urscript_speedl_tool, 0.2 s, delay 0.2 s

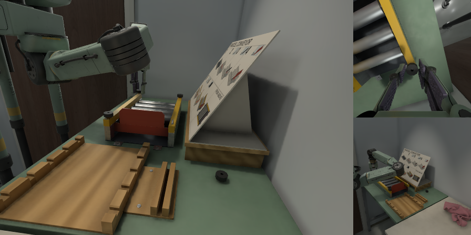R -163 179 799, 0 100 0, -89 0 45, 32. Base. Camera 268, 3 36 93, 100 -7 0

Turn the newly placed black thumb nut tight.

speedl(in_tool([0.000, 0.001, -0.001, 0.01, 0.00, 2.08]), a=5)
rq_move(213)
set_base([0.000, 0.000, 0.00])
